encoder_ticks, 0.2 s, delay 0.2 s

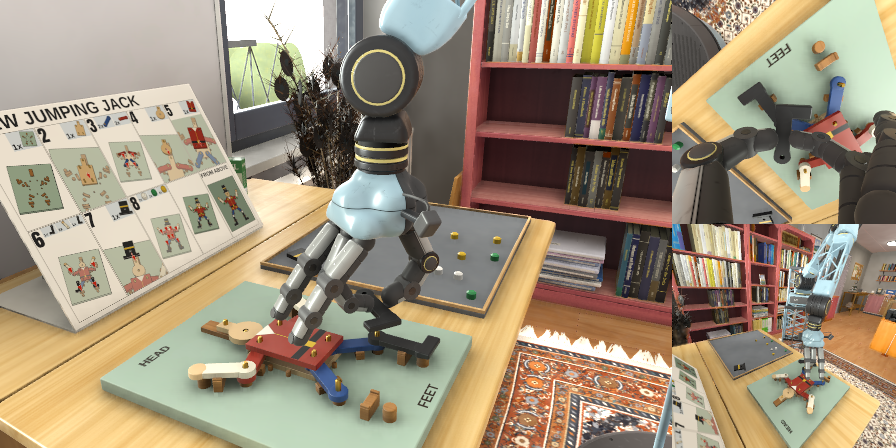R joints -22 52 -27 103 39 34 -38, 724 28 92, 1 0 -100, 99 16 1, 12, tips 0 -19 158, 30 115 164, 0 16 160, -30 116 164. Torso joints 661. Base. Camera 931 579 421, -25 -90 -35, -96 28 -1
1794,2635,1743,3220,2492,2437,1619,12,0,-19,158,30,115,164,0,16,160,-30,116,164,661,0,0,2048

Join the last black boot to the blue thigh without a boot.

1786,2647,1778,3174,2454,2445,1491,0,0,-17,157,30,116,164,0,14,159,-30,116,164,661,0,0,2048
